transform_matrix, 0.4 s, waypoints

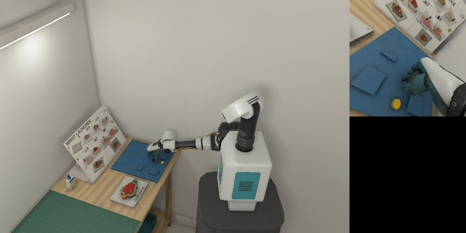R 400 -550 17, 0 0 -100, 94 -35 0, 5, tips 15 32 124, 16 60 125, 6 44 74, -10 40 66, -21 39 60. Base. Camera 251 935 1450, 1 -80 -59, -100 -2 1
matrix: 0.349 0.937 0.000 0.400 0.937 -0.349 -0.003 -0.550 -0.003 0.001 -1.000 0.017; gripper: 0.005; thumb: 0.015 0.032 0.124; index: 0.016 0.060 0.125; middle: 0.006 0.044 0.074; ring: -0.010 0.040 0.066; little: -0.021 0.039 0.060
base: 0.000 0.000 0.000

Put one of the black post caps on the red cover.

gripper: 0.000; thumb: 0.015 0.039 0.122; index: 0.016 0.053 0.123; middle: 0.006 0.044 0.072; ring: -0.010 0.040 0.064; little: -0.021 0.039 0.059
